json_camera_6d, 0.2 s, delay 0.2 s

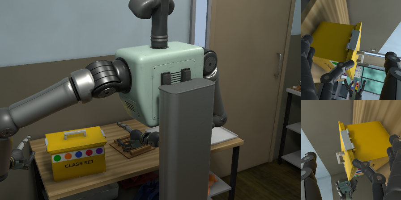R -146 197 1681, -74 4 67, 20 96 17, 126, tips 0 -76 145, 23 74 147, 0 74 147, -23 8 147. L -582 253 1530, 18 -10 98, 4 -99 -11, 126, tips 0 75 145, 23 -74 147, 0 -74 147, -23 1 145. Base. Camera 963, -1 -94 -35
{"right": {"position": [-0.146, 0.197, 1.681], "rotation": [0.638, -0.265, 0.723, 0.204, 0.964, 0.173], "gripper": 0.126, "thumb": [0.000, -0.076, 0.145], "index": [0.023, 0.074, 0.147], "middle": [0.000, 0.074, 0.147], "ring": [-0.023, 0.008, 0.147]}, "left": {"position": [-0.582, 0.253, 1.530], "rotation": [-0.983, -0.061, 0.173, 0.043, -0.993, -0.107], "gripper": 0.126, "thumb": [0.000, 0.075, 0.145], "index": [0.023, -0.074, 0.147], "middle": [0.000, -0.074, 0.147], "ring": [-0.023, 0.001, 0.145]}, "base": [0.000, 0.000, 0.000]}

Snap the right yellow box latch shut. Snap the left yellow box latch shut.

{"done": true}
